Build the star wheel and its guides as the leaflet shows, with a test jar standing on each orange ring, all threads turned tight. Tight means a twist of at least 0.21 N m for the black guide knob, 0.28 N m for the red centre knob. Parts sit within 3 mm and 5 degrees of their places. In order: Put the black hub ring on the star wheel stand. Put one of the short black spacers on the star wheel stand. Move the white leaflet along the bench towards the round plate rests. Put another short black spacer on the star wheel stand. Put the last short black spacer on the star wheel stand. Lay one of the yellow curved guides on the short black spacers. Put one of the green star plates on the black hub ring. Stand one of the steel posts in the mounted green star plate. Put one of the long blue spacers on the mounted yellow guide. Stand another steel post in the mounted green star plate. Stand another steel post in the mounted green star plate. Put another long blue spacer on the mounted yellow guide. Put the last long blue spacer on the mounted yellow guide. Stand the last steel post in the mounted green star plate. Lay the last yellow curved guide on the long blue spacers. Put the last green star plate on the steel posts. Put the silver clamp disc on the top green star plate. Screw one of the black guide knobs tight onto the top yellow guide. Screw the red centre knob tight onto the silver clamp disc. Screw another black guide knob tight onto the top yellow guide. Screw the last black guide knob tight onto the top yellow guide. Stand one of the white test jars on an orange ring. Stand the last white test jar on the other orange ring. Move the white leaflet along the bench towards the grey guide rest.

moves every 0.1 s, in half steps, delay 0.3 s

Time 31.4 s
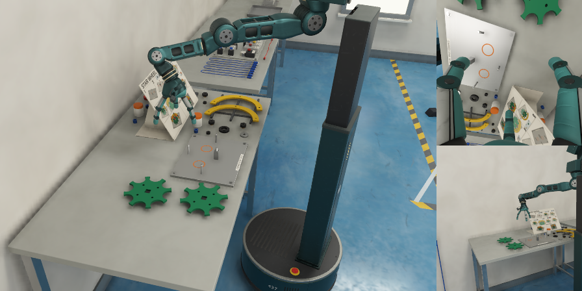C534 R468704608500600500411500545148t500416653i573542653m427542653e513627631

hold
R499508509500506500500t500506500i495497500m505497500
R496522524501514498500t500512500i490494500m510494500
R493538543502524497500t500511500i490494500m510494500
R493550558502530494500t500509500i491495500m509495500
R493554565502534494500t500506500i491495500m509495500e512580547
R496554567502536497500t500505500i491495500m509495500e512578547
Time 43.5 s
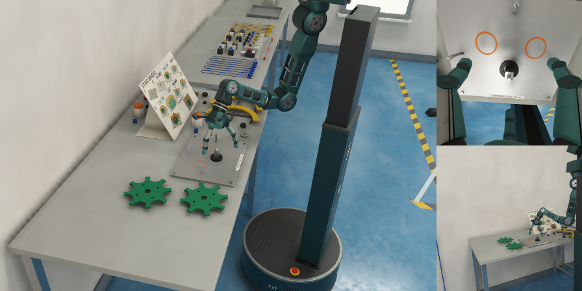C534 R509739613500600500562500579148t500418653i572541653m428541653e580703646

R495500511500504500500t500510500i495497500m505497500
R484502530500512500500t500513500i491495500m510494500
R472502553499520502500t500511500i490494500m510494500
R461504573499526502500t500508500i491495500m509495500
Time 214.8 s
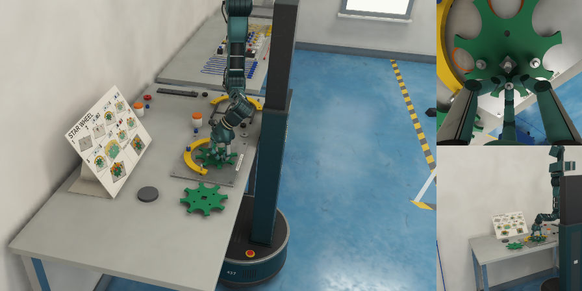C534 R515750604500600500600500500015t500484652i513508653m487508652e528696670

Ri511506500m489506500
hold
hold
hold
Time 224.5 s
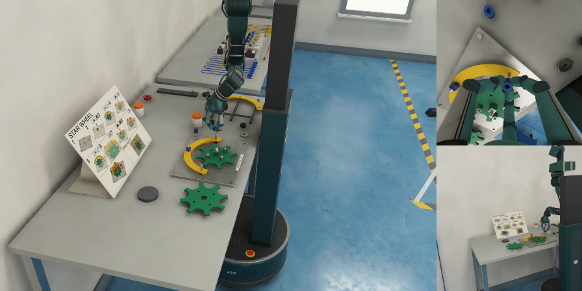C534 R508740645499600501600501494013t500482652i510506652m487508652e529689709

Ri488488491m512490492
Ri488488491m512490492
R500508500i488488491m512490492
R500516500i488488491m512490492
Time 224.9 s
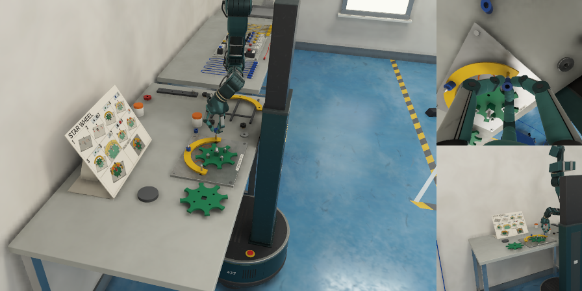C534 R509741645500600500600500495013t500482652i510506652m487508652e529689709

R500520500i488488491m511490492
R500520500i488488491m511490492
R500526500t500514493i488488491m511490493
R500532500i488488491m511490493
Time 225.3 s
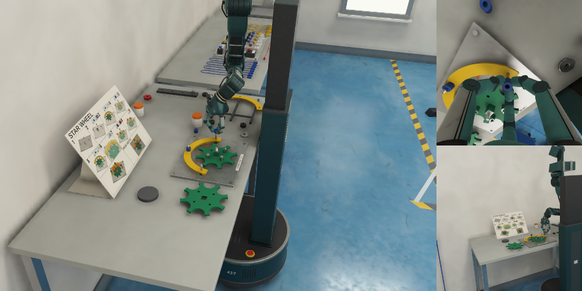C534 R509742645500600500600500495013t500482652i510506652m487508652e529689709

R500530500i488488491m511490493
R500522500i488488491m511490493
Ri488488491m511490493
Ri488488491m511490493
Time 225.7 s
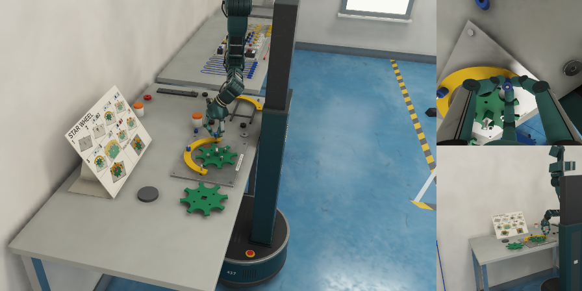C534 R509748645500600500600500495013t500482652i510506652m487508651e529689709

R500502500i488488491m511490493
Ri488488491m511490493
Rt500510495i491491494m508492495
Rt500503499i497497499m503497499
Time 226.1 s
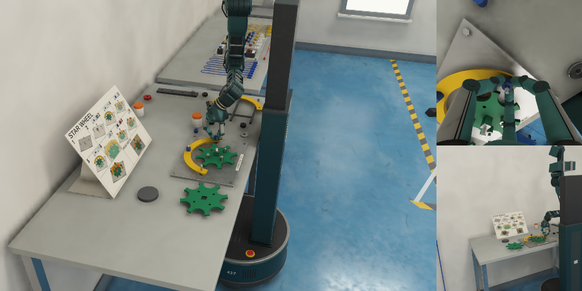C534 R509751645500600500600500495013t500483652i510506652m487508651e529689709

Rt500499500i501500500m499500500
Rt500499500i501501500
Rt500498500i502501500m499501500
Rt500498500i502501500m498501500
Rt500494500i507504500m495503500
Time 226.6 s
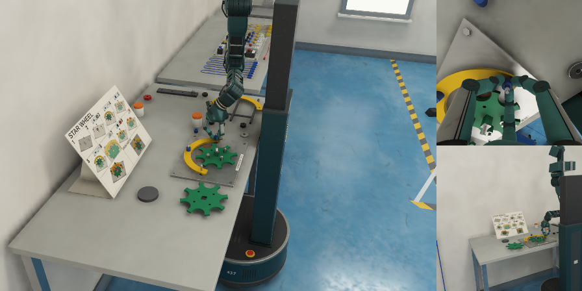C534 R509751645500600500600500495016t500481652i511506652m485509652e529689709

Rt500486500i517510500m488507500
Rt500481500i522512500m483510500
Rt500482500i519511500m483510500
R500500500t500487500i506503500m493504500
Rt500493501i498499501m501500501
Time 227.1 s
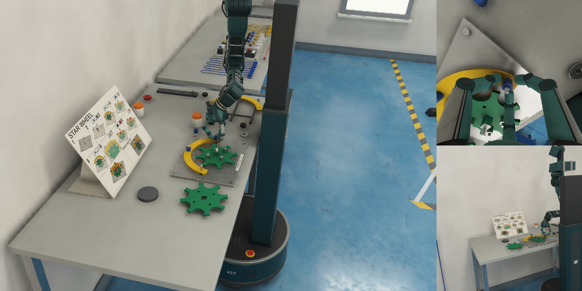C534 R509751645500600500600500495035t500472651i521512652m478512651e529689709

Rt500499501m504498501
Rt500505501
Rt500507501m502499500
Rt500507500
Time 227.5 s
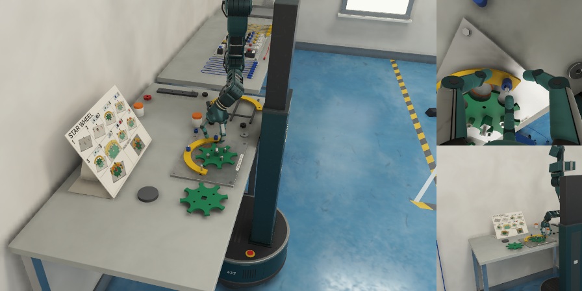C534 R509751645500600500600500495060t500457652i531518652m469518652e529689709

Rt500506500
Rt500505500
hold
hold
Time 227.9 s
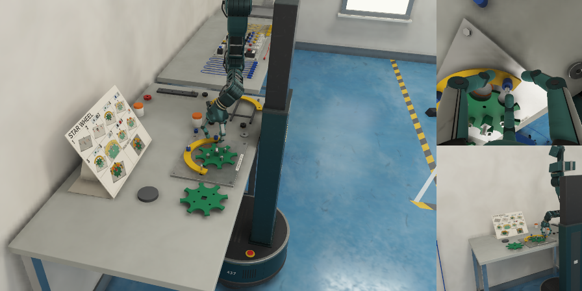C534 R509751645500600500600500495053t500463653i529517653m471517652e529689709

R500496500
R500476500t500501499
R496454502500502500500
R480444508502508501500
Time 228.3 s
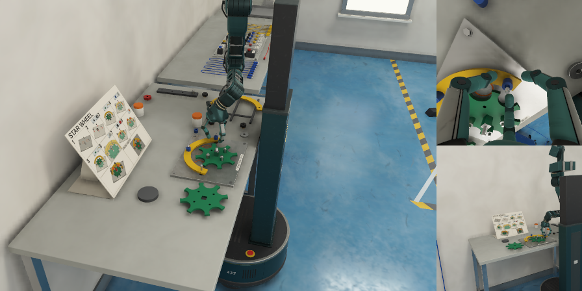C534 R509751645500600500600500495051t500466653i529517653m471517652e529689709

R461448515502516501500
R444468523502524501500
R431490528502530501500
R423504533503532502500
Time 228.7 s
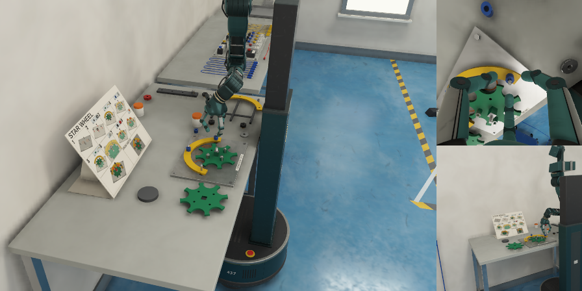C534 R506741646499600501600501491050t500467652i529517653m471517652e531689710

R419510535503532502500
R416514540502534501500
R410516545502534501500
R406516550499534502500
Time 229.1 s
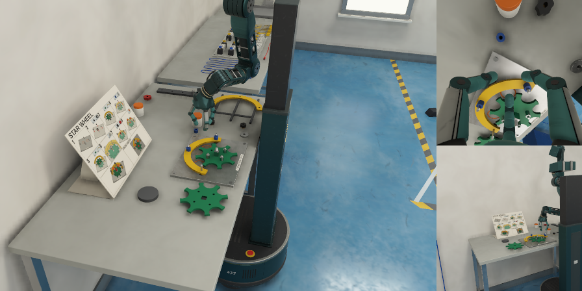C534 R492739652500600502595501470050t500467652i529517653m471517652e544690702

R406514555499532502500
R409512557499530502500
R416510554499528502500
R431510545499524502500
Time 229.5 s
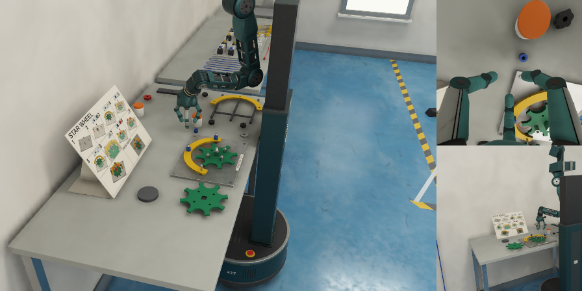C534 R473742662500600502585500448050t500467652i529517653m471517652e546694685

R450506532499516502500
R474502517499508502500
R491500506
Rt500500501
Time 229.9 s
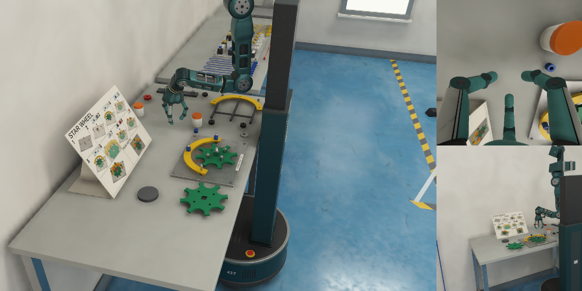C534 R457744673501600500574500433050t500467652i529517653m471517652e535696675

hold
hold
hold
R501502498
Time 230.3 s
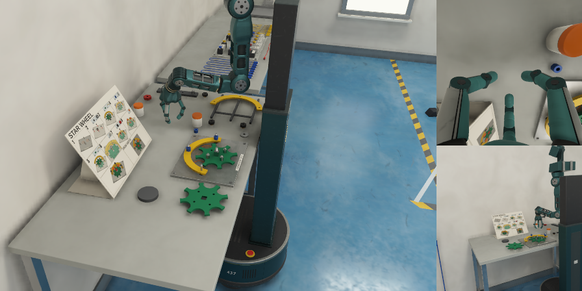C534 R455744674500600500572500431050t500467652i529517653m471517652e532696674

hold
hold
hold
B496500500
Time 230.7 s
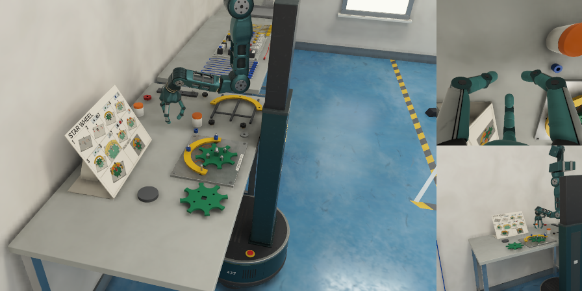C534 R455745674500600500573500431050t500467653i529517653m471517652e532696675

B484500500
B468500499
B454500498
B447500498
